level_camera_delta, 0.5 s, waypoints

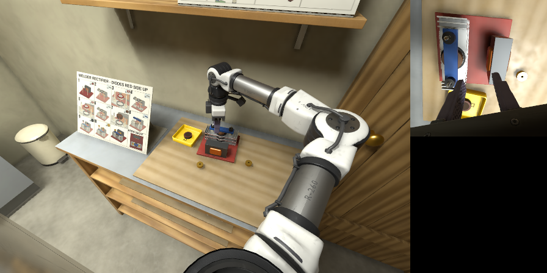R 47 473 547, 0 100 0, 2 0 -100, 42. Base. Head 23 44. Camera 1456, 0 70 72, 100 0 0

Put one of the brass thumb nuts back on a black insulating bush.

R441550409500427500500 B500500500 E500500
